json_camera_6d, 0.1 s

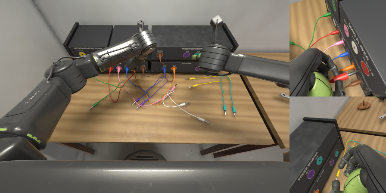R 243 -172 541, -23 -25 94, 97 -5 23, 14, tips 17 27 106, 17 68 108, 6 44 74, -10 40 66, -22 39 59. L -33 -180 671, 32 9 95, 94 -17 -30, 2, tips 18 -33 107, 19 -55 109, 7 -45 62, -10 -44 55, -22 -42 50. Base. Head 0 58. Camera 640, 0 -52 -85
{"right": {"position": [0.243, -0.172, 0.541], "rotation": [0.008, -0.967, -0.256, 0.972, -0.052, 0.227], "gripper": 0.014, "thumb": [0.017, 0.027, 0.106], "index": [0.017, 0.068, 0.108], "middle": [0.006, 0.044, 0.074], "ring": [-0.010, 0.040, 0.066], "little": [-0.022, 0.039, 0.059]}, "left": {"position": [-0.033, -0.180, 0.671], "rotation": [-0.137, -0.981, 0.135, 0.939, -0.172, -0.298], "gripper": 0.002, "thumb": [0.018, -0.033, 0.107], "index": [0.019, -0.055, 0.109], "middle": [0.007, -0.045, 0.062], "ring": [-0.010, -0.044, 0.055], "little": [-0.022, -0.042, 0.050]}, "base": [0.000, 0.000, 0.000], "head": [0.002, 1.017]}

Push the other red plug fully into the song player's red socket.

{"right": {"position": [0.243, -0.172, 0.541], "rotation": [0.007, -0.966, -0.257, 0.973, -0.053, 0.226], "gripper": 0.014, "thumb": [0.017, 0.026, 0.106], "index": [0.017, 0.068, 0.108], "middle": [0.006, 0.044, 0.074], "ring": [-0.010, 0.040, 0.066], "little": [-0.022, 0.040, 0.058]}, "left": {"position": [-0.033, -0.182, 0.671], "rotation": [-0.131, -0.981, 0.141, 0.939, -0.168, -0.300], "gripper": 0.000, "thumb": [0.019, -0.048, 0.099], "index": [0.023, -0.036, 0.096], "middle": [0.006, -0.045, 0.062], "ring": [-0.011, -0.044, 0.055], "little": [-0.022, -0.043, 0.050]}, "base": [0.000, 0.000, 0.000], "head": [0.002, 1.017]}
